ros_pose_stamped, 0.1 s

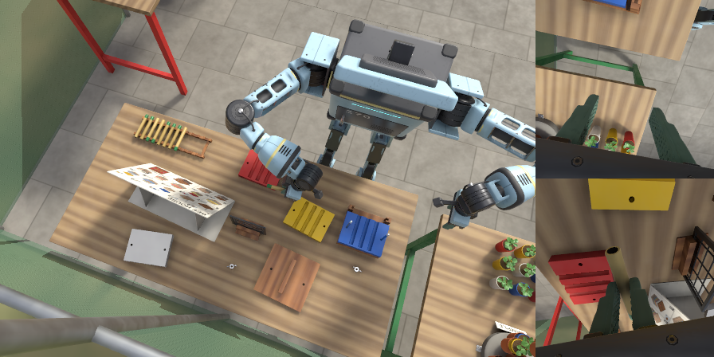R 435 -222 165, 4 -39 -92, 100 10 0, 14. L 377 343 277, 1 3 -100, -100 3 -1, 62. Base. Camera 859 -90 1540, -30 -14 -94, -34 94 -3
right_pose: {position: {x: 0.4353, y: -0.2215, z: 0.1652}, orientation: {x: 0.659, y: 0.726, z: -0.133, w: 0.146}}
right_gripper: {position: 0.0137}
left_pose: {position: {x: 0.3773, y: 0.3434, z: 0.2768}, orientation: {x: -0.698, y: 0.716, z: 0.007, w: 0.014}}
left_gripper: {position: 0.0616}
base: {forward: 0.0000, left: 0.0000, turn_left: 0.000}

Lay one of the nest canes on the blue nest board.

right_pose: {position: {x: 0.4361, y: -0.2158, z: 0.1673}, orientation: {x: 0.649, y: 0.734, z: -0.131, w: 0.148}}
right_gripper: {position: 0.0000}
left_pose: {position: {x: 0.3779, y: 0.3442, z: 0.2778}, orientation: {x: -0.698, y: 0.716, z: 0.007, w: 0.014}}
